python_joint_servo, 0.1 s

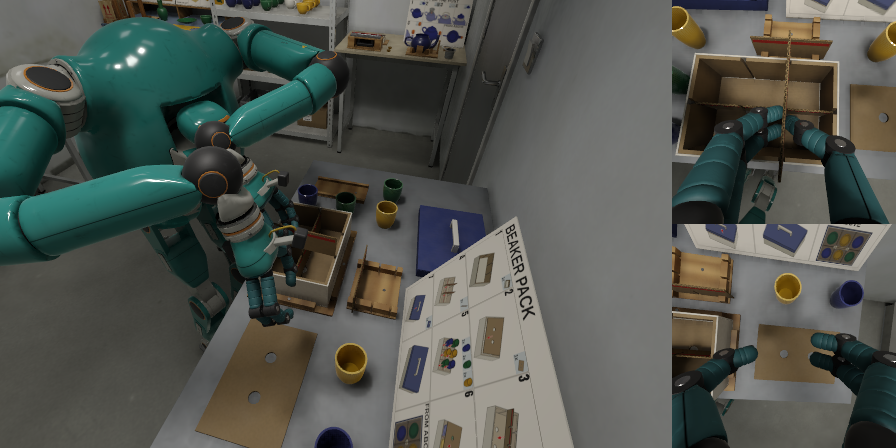R joints 74 62 -50 101 -108 83 -66, 560 -216 184, 37 9 -93, 47 -88 10, 53, tips 0 -36 133, 12 35 134, -12 35 134. L joints 102 17 -83 101 -115 101 35, 421 -52 138, 48 22 -85, 36 -93 -4, 0, tips 0 8 145, 12 -7 147, -12 -7 146. Torso joints 475. Base. Camera 792 -453 645, -39 63 -67, 83 55 3
right.servo_j([1.289, 1.081, -0.876, 1.767, -1.890, 1.440, -1.154])
right.gripper.move(0.053)
right.move_thumb(0.000, -0.036, 0.133)
right.move_index(0.012, 0.035, 0.134)
right.move_middle(-0.012, 0.035, 0.134)
left.servo_j([1.772, 0.297, -1.449, 1.769, -2.015, 1.759, 0.620])
left.gripper.move(0.000)
left.move_thumb(0.000, 0.008, 0.145)
left.move_index(0.012, -0.007, 0.147)
left.move_middle(-0.012, -0.007, 0.146)
torso.move(0.475)
base.move(0.000, 0.000, 0.000)

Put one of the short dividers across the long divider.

right.servo_j([1.290, 1.081, -0.876, 1.768, -1.890, 1.441, -1.153])
right.move_thumb(0.000, -0.036, 0.132)
right.move_index(0.012, 0.034, 0.134)
left.servo_j([1.763, 0.299, -1.459, 1.766, -2.028, 1.749, 0.618])
left.move_thumb(0.000, -0.001, 0.140)
left.move_index(0.012, 0.001, 0.143)
left.move_middle(-0.012, 0.001, 0.143)
